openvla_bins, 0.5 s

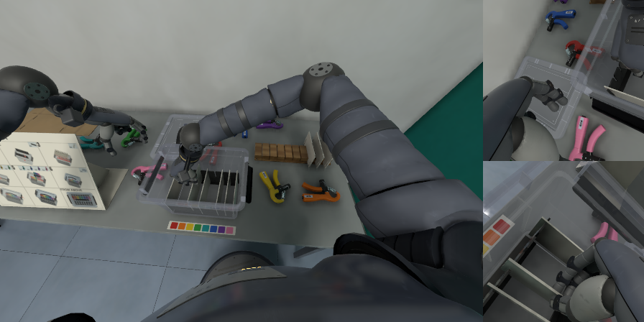R -177 77 579, 23 59 77, -97 12 20, 0, tips 15 35 126, 21 47 121, 4 47 119, -10 40 66, -21 39 59. L -351 -50 502, -12 70 71, -61 51 -61, 75, tips 15 -2 124, 24 -92 125, 6 -92 125, -10 -40 66, -21 -39 59. Base. Camera 621, 0 -59 -81

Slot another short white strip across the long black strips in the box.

128 142 146 128 128 128 0 128 128 128 128 128 128 128 128 128 128 128 128 128 128 128 128 128 128 128 128 128 199 128 128 128 128 128 128 128 128 128 128 128 128 128 128 128 128 128 128
